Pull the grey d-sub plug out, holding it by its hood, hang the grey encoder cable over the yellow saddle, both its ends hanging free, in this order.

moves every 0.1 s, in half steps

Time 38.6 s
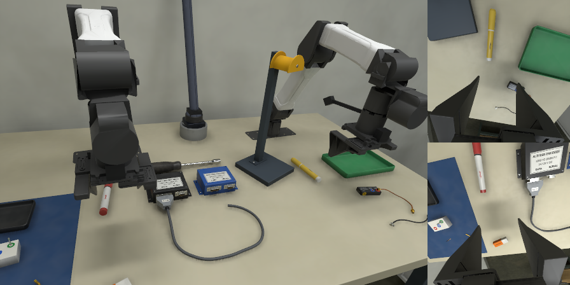C527 R461589363500600502593499537075 L597591419498600501593501538075

R500500500500500500487
R504500508498500499500
R511502518496502499500
R526504539490502497500
R547504561482506494500
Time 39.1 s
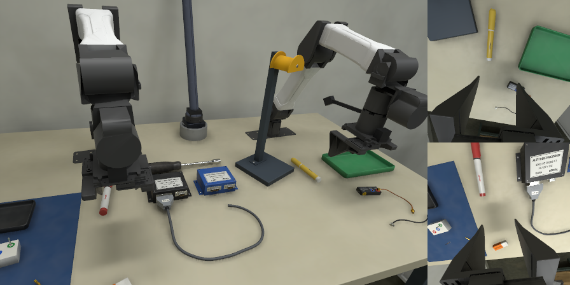C527 R462591367500600503593499537062 L597591419498600501593501538075

R568496580473506490500
R585494587467510488500
R585502580464512488500
R580520566467516488500
R565542540470518490500
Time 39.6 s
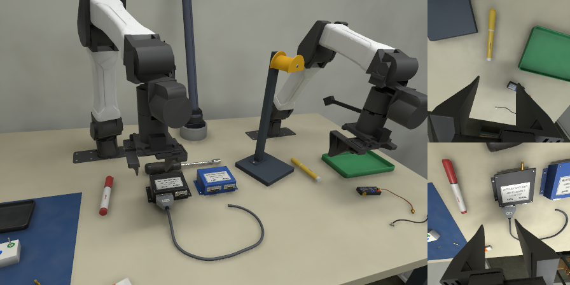C527 R475592385504599490592500539062 L597591419498600501593501538075

R548560513
R534564490
R524554478
R518538476
R511526481491506496500
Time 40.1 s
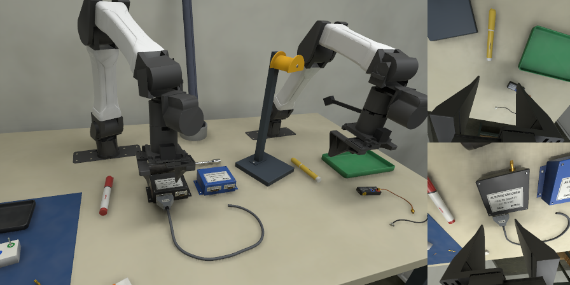C527 R480600387507598482594500533062 L597591419498600501593501538075

hold
hold
R499514494
R499522494
R499532494
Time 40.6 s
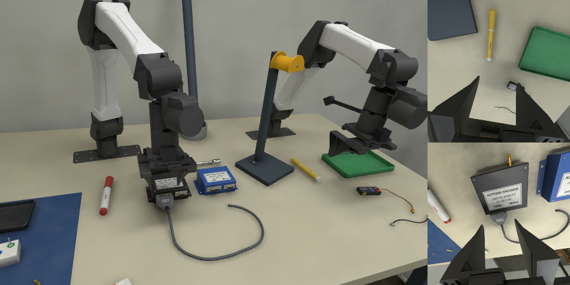C527 R481601385508598480594499533062 L597591419498600501593501538075

R500550493502502504500
R503564490
R505572486501500506500
R505570484
R505558484
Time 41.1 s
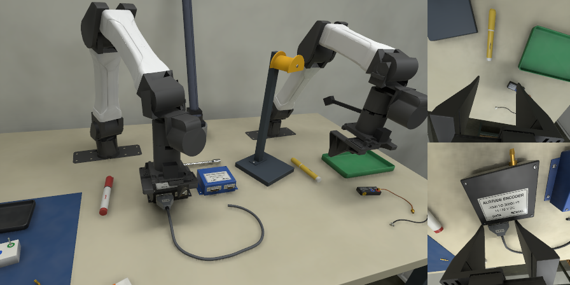C527 R481610385506598482594500533062 L597591419498600501593501538075

R503544485
R500532490
hold
hold
hold
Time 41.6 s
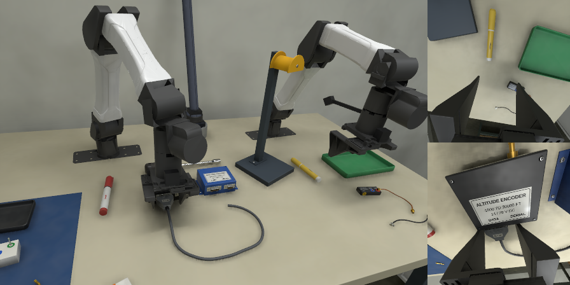C527 R483614383507598481594499533062 L597591419498600501593501538075

R494514498500500503460
R494514498500500503460
R491514499502500504460
R500514500502500501490
R500514500502500501490
R500514500502500501490
R501512496500498500500
R514504471488488493500
R532494439474478488500
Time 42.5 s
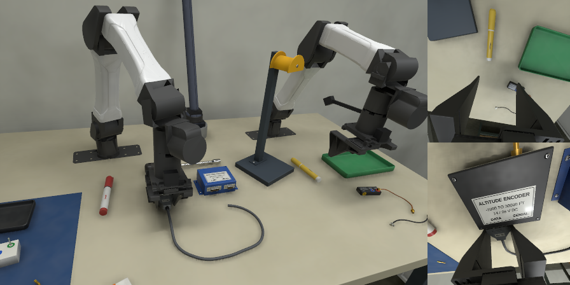C527 R482614382506598480594501533039 L597591419498600501593501538075

R551480411459470482500
R566468382446476475500
R561464366444518469500
R553462356444556461500
R552462355445564460500
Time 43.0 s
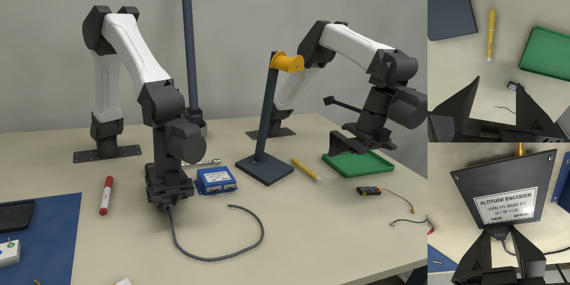C527 R482613382507598480594500534039 L597591419498600501593501538075

R553462356446554463500
R563464370442506470500
R572464382442460477500
R572464384443450480500
R571464383442460477500
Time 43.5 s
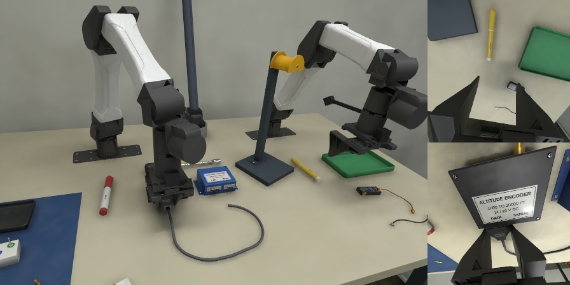C527 R482613381508597479594500535039 L597591419498600501593501538075

R560464370445512470500
R551462359448562462500
R549462358448574459500
R553462360446560463500
R560464373445510470500
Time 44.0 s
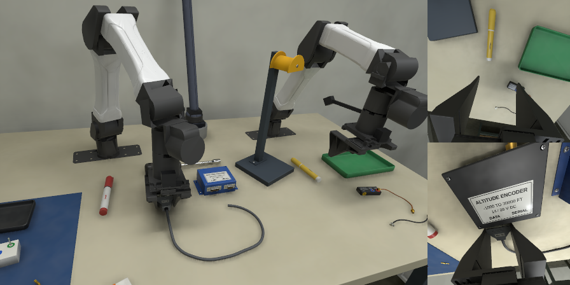C527 R482613381506597478597500526039 L597591419498600501593501538075

R568464386444460479500
R571466389444448481500
R570466388445450480500
R565466391
hold
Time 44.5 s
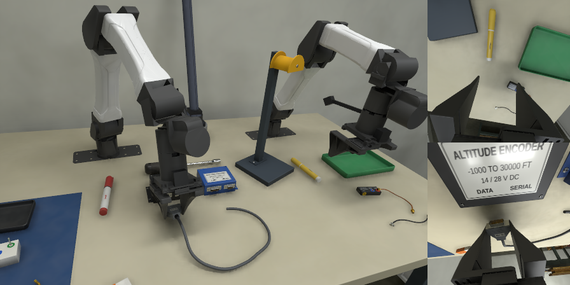C527 R489611371519592464589499545039 L597591419498600501593501538075

hold
hold
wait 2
R510474480488498496500
R516458482486494495500
R526430484480486490500
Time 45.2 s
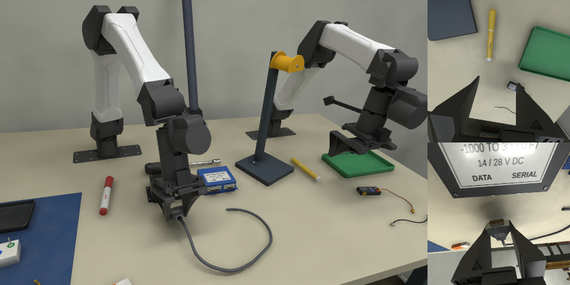C527 R490611369521590462588500548039 L597591419498600501593501538075

R538400488475478487500
R550372489467470481500
R562358496462462477500
R563366502462458477500
R561380508462456477500
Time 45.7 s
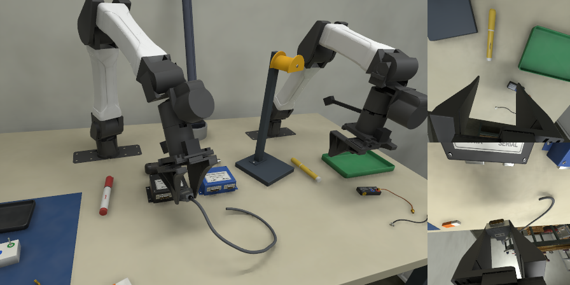C527 R496597369532583454581501558039 L597591419498600501593501538075

R562390506462454477500
R564390504461452476500
R566388504459452475500
R568384505460450473500
R569382508458450472500
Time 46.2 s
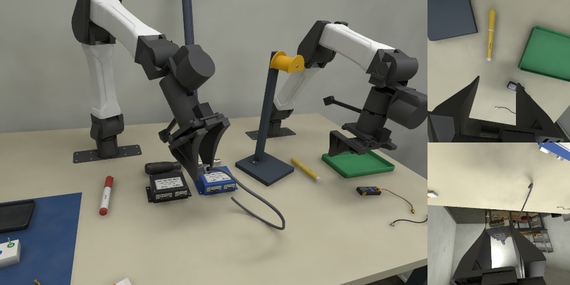C527 R505580371553569450564506577039 L597591419498600501593501538075

R571380512458450472500
R578372522457450471500
R586364531456450468500
R599356545456450468500
R607352556456450468500
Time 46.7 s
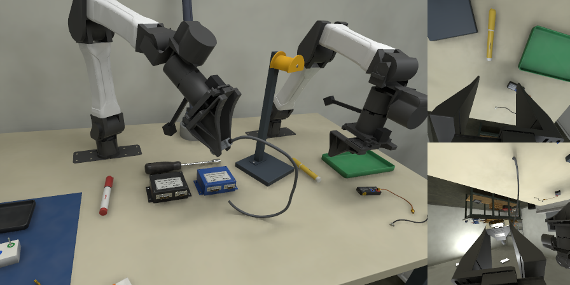C527 R514568375570555455545514588039 L597591419498600501593501538075

R614348564456452468500
R617348571459454468500
R617352573459456468500
R619358575461458472500
R621370576463458473500
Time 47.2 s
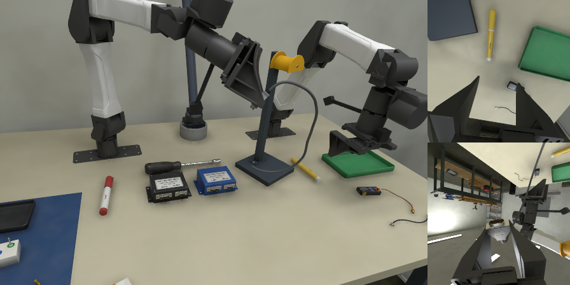C527 R533546388588535467524528593039 L597591419498600501593501538075

R618380576463460476500
R608386572467462478500
R595394567468466479500
R574410554474472481500
R554432542478478486500
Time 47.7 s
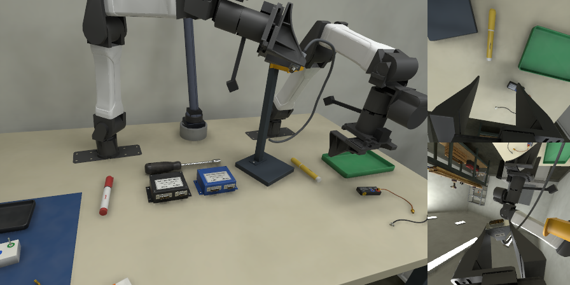C527 R553525402597519484506544590039 L597591419498600501593501538075

R534456528
hold
hold
hold
hold
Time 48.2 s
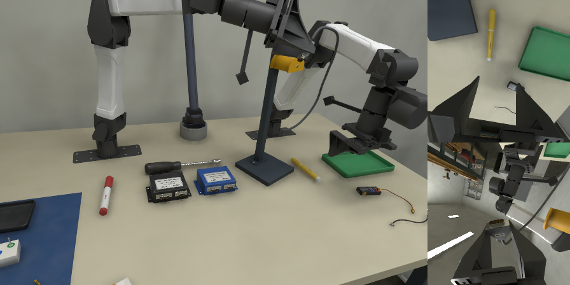C527 R556521405598515487504549587039 L597591419498600501593501538075

hold
hold
hold
hold
hold
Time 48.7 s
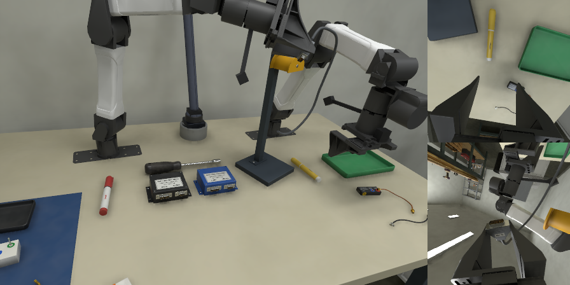C527 R556521405598515487504549587039 L597591419498600501593501538075

hold
hold
hold
hold
hold
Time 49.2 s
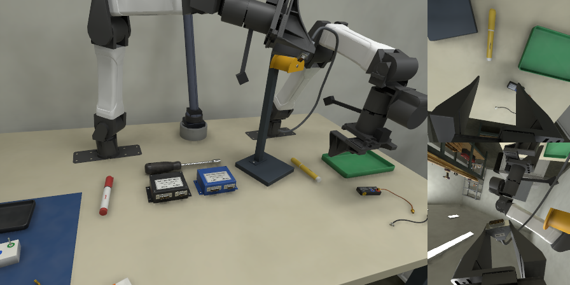C527 R556521405598515487504549587039 L597591419498600501593501538075

hold
hold
hold
hold
hold
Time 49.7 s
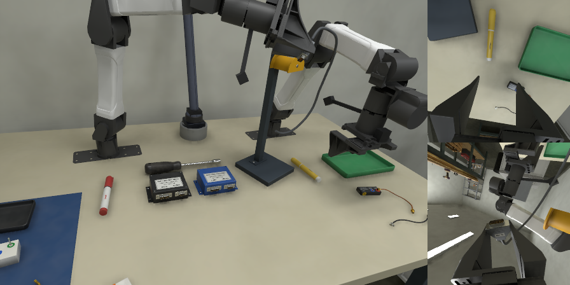C527 R556521405598515487504549587039 L597591419498600501593501538075

hold
hold
hold
hold
hold
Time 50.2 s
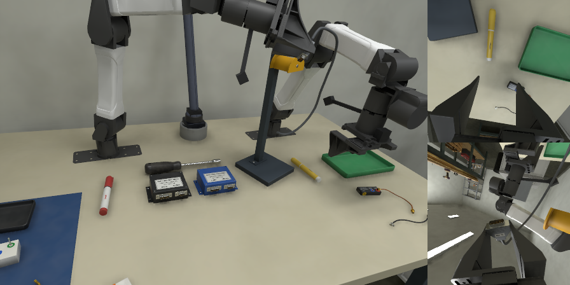C527 R556521405598515487504549587039 L597591419498600501593501538075

hold
hold
hold
hold
hold
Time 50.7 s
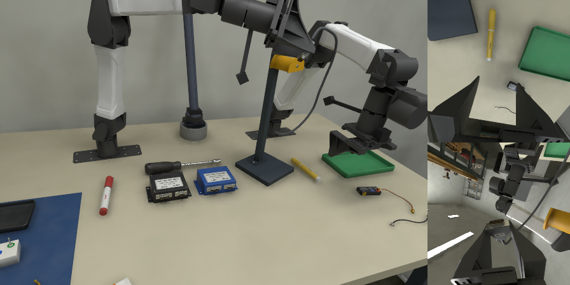C527 R556521405598515487504549587039 L597591419498600501593501538075

hold
R503490517
R492490531
R475488554
R454490573
R435492579
R428490571
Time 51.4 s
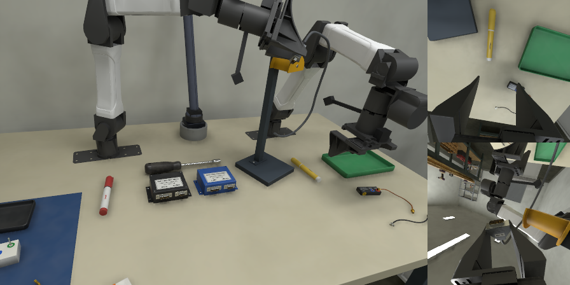C527 R553524414598518491499549587039 L597591419498600501593501538075

R439506547498504489500
R458530524501506488500
R479560505508508486500
R497580498512508484500
R504586495518508479500
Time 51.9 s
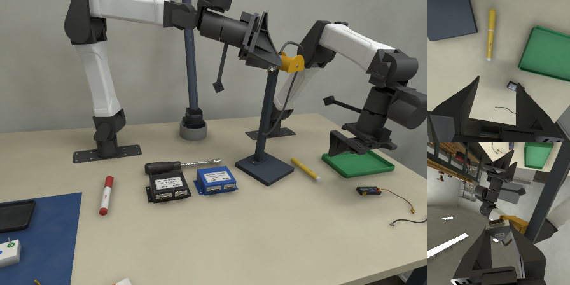C527 R544535421598519491499548588039 L597591419498600501593501538075

R507578498521508471500
R508562499526510464500
R506564502529510464500
R510584507530510470500
R513596509530508472500
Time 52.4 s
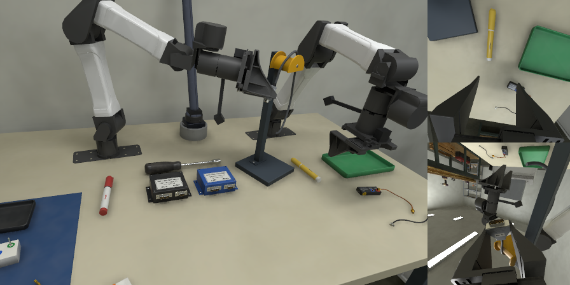C527 R545553421599508488508536593039 L597591419498600501593501538075

R519604511531508475500
R521598515528506476500
R517574517525506476500
R513544512519504477500
R510512507
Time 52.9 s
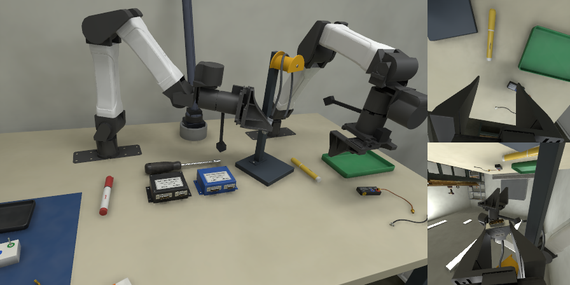C527 R547574423599504485513521597039 L597591419498600501593501538075

hold
hold
hold
hold
hold
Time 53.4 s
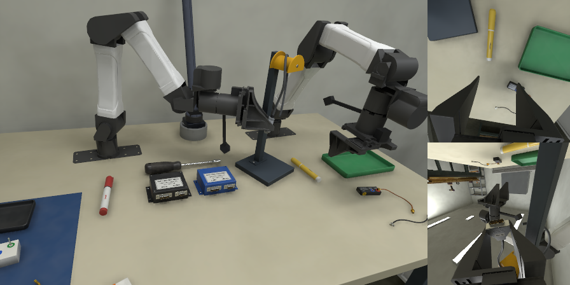C527 R548572423599497485516518597039 L597591419498600501593501538075

hold
hold
hold
hold
hold
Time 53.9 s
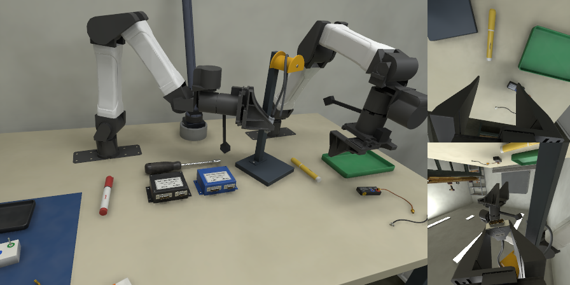C527 R548572423599497485516518597039 L597591419498600501593501538075

hold
hold
hold
hold
hold
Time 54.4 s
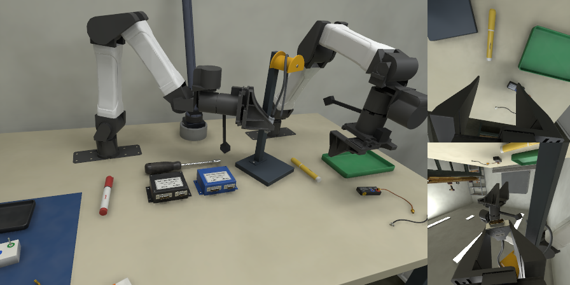C527 R548572423599497485516518597039 L597591419498600501593501538075

hold
hold
hold
hold
hold
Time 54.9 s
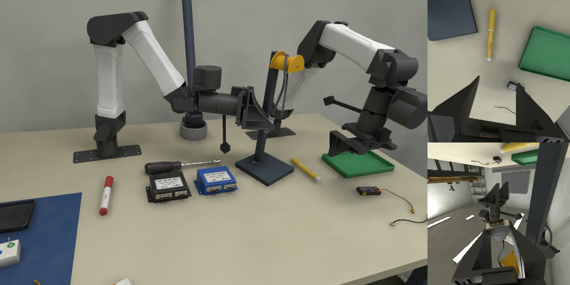C527 R548572423599497485516518597039 L597591419498600501593501538075

R499508504503500500521
hold
hold
hold
hold
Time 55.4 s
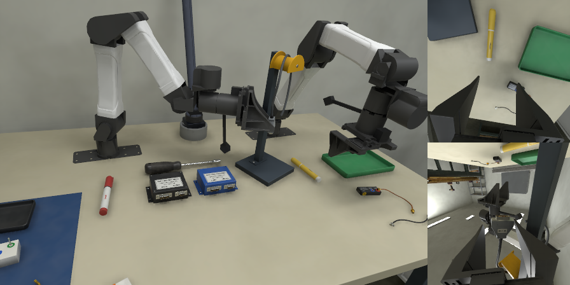C527 R548572423599497485516518597060 L597591419498600501593501538075

hold
hold
R489508505
R473508503
R452504495503502502500
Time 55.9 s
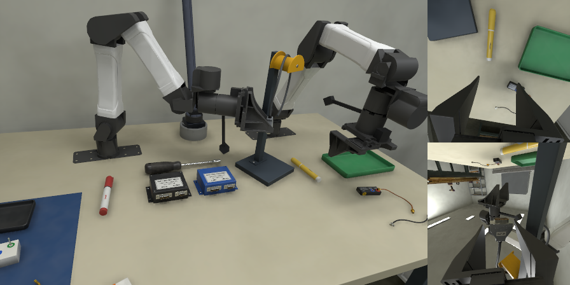C527 R547574423599498484516518597060 L597591419498600501593501538075

R432494485504502505500
R426470466505504511500
R428458442506504519500
R437472437507504528500
R452496447508500533500
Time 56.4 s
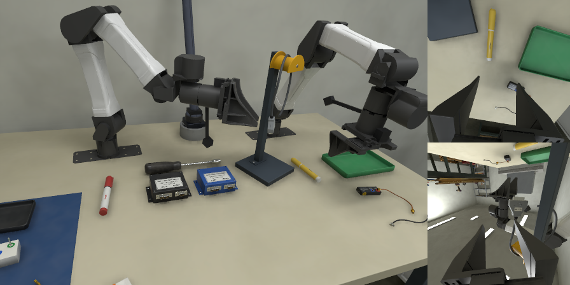C527 R535565414598501479520518596060 L597591419498600501593501538075

R471510472508496530500
R483520493507494525500
hold
R492512507
hold
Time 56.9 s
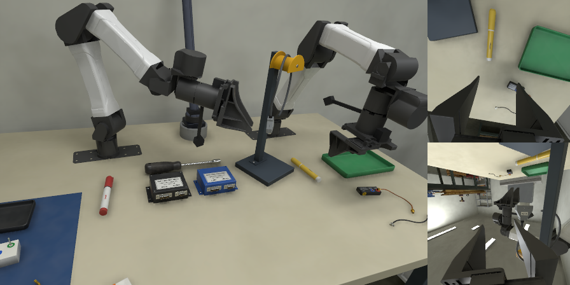C527 R532569412597514480517516597060 L597591419498600501593501538075

hold
hold
hold
hold
hold
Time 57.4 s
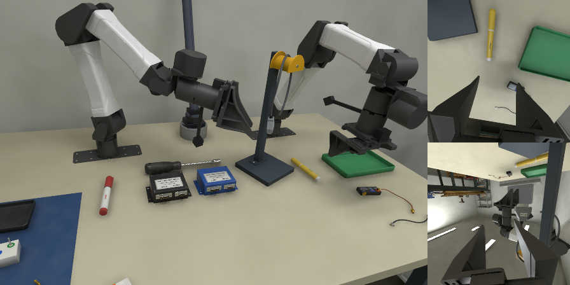C527 R532570412597515481517516597060 L597591419498600501593501538075

hold
hold
hold
hold
hold
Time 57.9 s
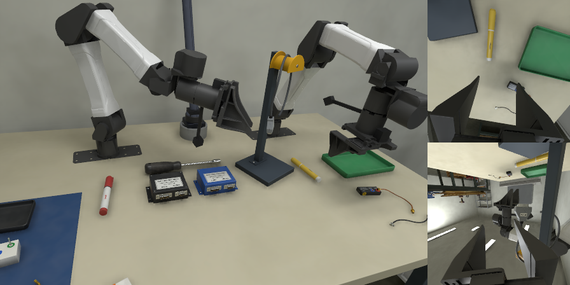C527 R532570412597515481517516597060 L597591419498600501593501538075

hold
hold
hold
hold
hold
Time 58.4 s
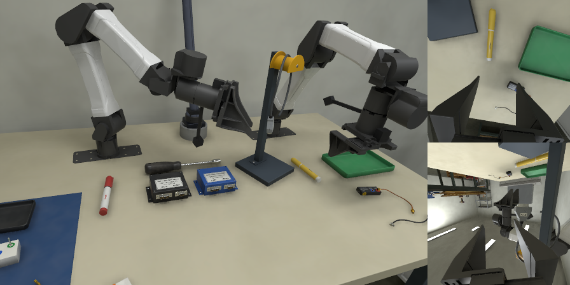C527 R532570412597515481517516597060 L597591419498600501593501538075

done
